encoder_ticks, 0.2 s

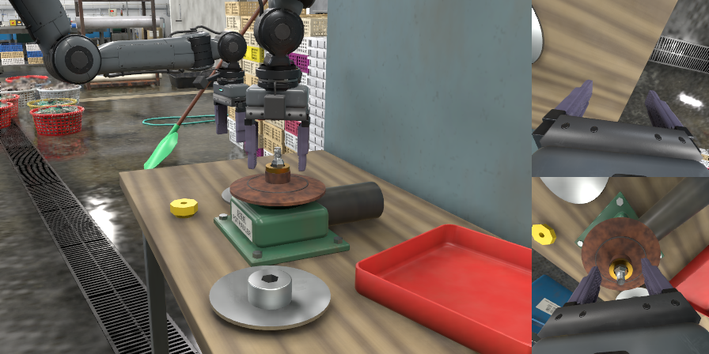R joints 81 41 -110 110 -67 -15 -73, 393 -197 134, -1 0 -100, 77 -64 -1, 72. L joints 19 -1 4 78 -18 -97 14, 540 240 81, 0 0 -100, 0 100 0, 94. Torso joints 545. Camera -78 -931 380, 50 81 -30, 85 -52 0
2965,2513,795,3296,1283,1877,1214,72,2265,2037,2091,2931,1844,945,2213,94,545

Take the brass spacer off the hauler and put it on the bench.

2966,2513,793,3297,1285,1876,1214,72,2265,2037,2092,2934,1844,942,2212,94,544
